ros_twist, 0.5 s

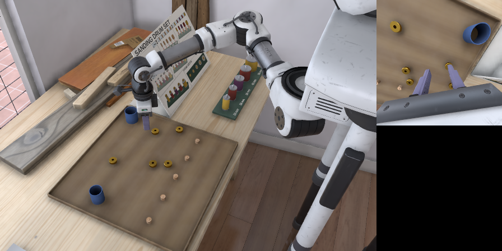R 729 -7 97, 0 0 -100, 58 -82 0, 42. Base. Camera 195 713 952, 32 -63 -70, -89 -46 1

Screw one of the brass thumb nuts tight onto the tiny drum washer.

twist: {linear: {x: 0.075, y: 0.237, z: -0.067}, angular: {x: 0.00, y: 0.00, z: 0.17}}
gripper: {position: 0.042}
cmd_vel: {linear: {x: 0.000, y: 0.000}, angular: {z: 0.000}}
